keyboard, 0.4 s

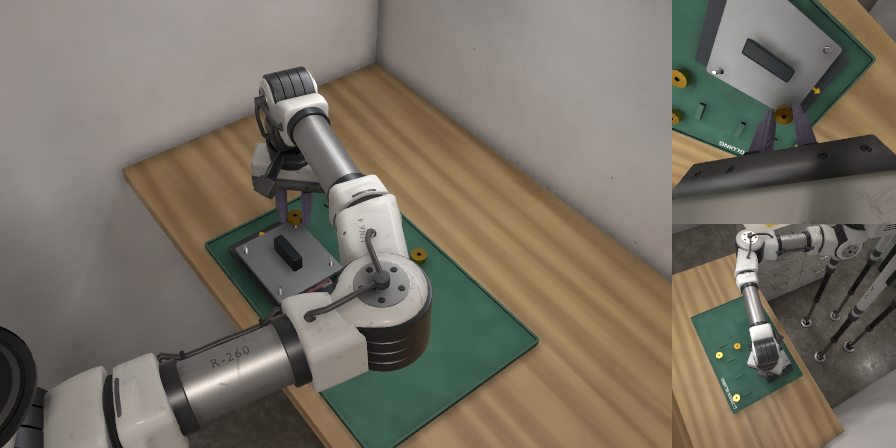R -59 757 727, 0 100 0, -99 0 13, 25. Base. Camera 819, 0 73 68, 100 -1 0

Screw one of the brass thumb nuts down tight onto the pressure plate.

> f7 e1 x6
